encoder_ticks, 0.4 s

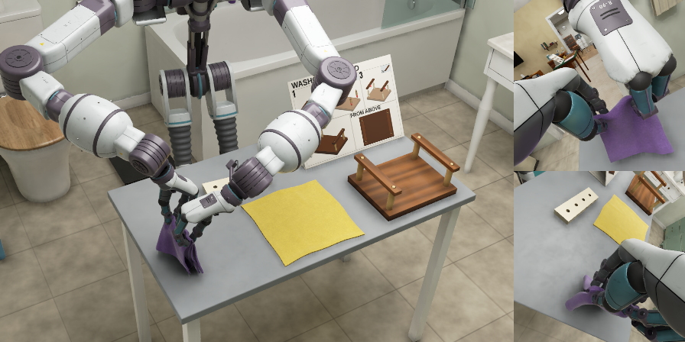R joints 92 55 -91 97 98 -65 -63, 657 -262 937, 12 -25 -96, -15 95 -27, 3, tips 20 43 153, 33 67 154, 9 67 154. L joints 85 12 -86 68 109 -40 -43, 746 -242 937, -4 -28 -96, -17 95 -27, 3, tips 23 -45 153, 35 -68 155, 9 -69 153. Torso joints 530. Base. Camera 1981 -494 2221, -72 26 -64, 32 95 2
3096,2675,1011,3157,3165,1311,1329,3,20,43,153,33,67,154,9,67,154,3021,2185,1075,2817,3288,1594,1564,3,23,-45,153,35,-68,155,9,-69,153,530,0,0,2048

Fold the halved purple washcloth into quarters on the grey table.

3140,2692,980,3149,3106,1251,1332,0,24,71,143,31,54,149,8,55,148,2980,2122,1138,2746,3346,1624,1457,0,24,-70,143,31,-54,149,8,-58,149,531,0,0,2048
